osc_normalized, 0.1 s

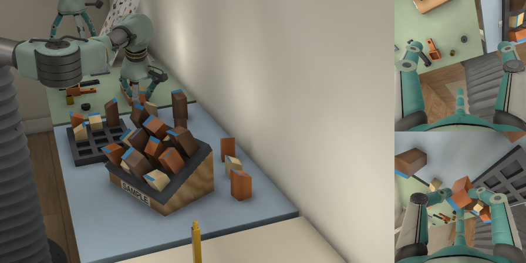R 516 -294 130, 9 34 -94, -100 4 -8, 37, tips 0 -28 146, 21 13 145, -24 14 146. L 446 34 241, 0 0 -100, 0 -100 0, 142, tips 0 82 147, 71 -41 147, -71 -41 147. Base. Camera 5 -1627 681, 42 80 -43, 87 -48 -5

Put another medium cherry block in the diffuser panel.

[-0.068, 0.030, -0.015, 0.006, 0.003, 0.091, 0.69, 0.000, 0.000, 0.000, 0.000, 0.000, 0.000, 0.000, 0.000, 0.000, 0.000, 0.000, 0.000, 0.000, 0.000, 0.000, -1.00, 0.000, 0.000, 0.000, 0.000, 0.000, 0.000, 0.000, 0.000, 0.000, 0.000, 0.000, 0.000]
